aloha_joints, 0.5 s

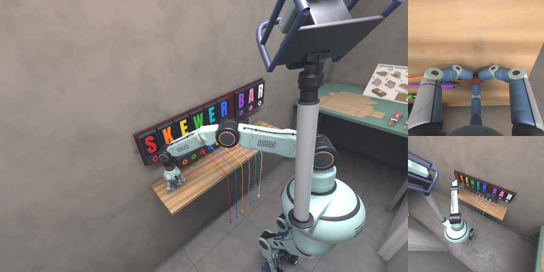R joints -39 67 45 -6 62 -16, 509 438 808, 0 0 -100, 53 85 0, 14, tips 0 -15 131, 12 6 131, -14 8 132. Torso joints 271. Base. Camera -243 711 1661, 68 -47 -56, -62 -78 -10
[-0.681, 1.166, 0.786, -0.099, 1.081, -0.286, 0.10, 0.000, -0.015, 0.131, 0.012, 0.006, 0.131, -0.014, 0.008, 0.132, 0.271, 0.000, 0.000, 0.000]

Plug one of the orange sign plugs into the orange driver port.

[-0.741, 0.979, 1.138, -0.120, 0.927, -0.310, 0.00, 0.000, -0.013, 0.130, 0.010, 0.006, 0.129, -0.009, 0.004, 0.129, 0.271, 0.000, 0.000, 0.000]
